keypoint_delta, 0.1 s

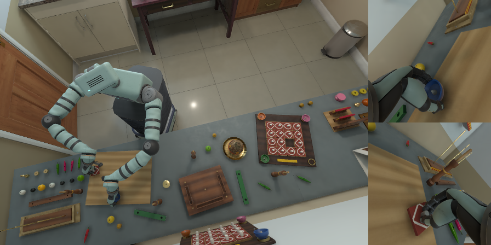R -676 1142 99, 0 100 0, -71 0 -70, 9, tips 13 26 105, 21 47 106, 6 48 105. L -501 1151 -65, 0 100 0, 27 0 96, 45, tips 13 -8 105, 20 -65 106, 6 -65 106. Base. Camera 1182, -6 94 35, 100 7 0

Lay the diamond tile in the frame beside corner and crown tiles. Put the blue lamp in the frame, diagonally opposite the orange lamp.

R502464500494500495508500506t500508498i499499499m499495499 L500488500496500486504500515t501491499i500503499m500503498 B500500500
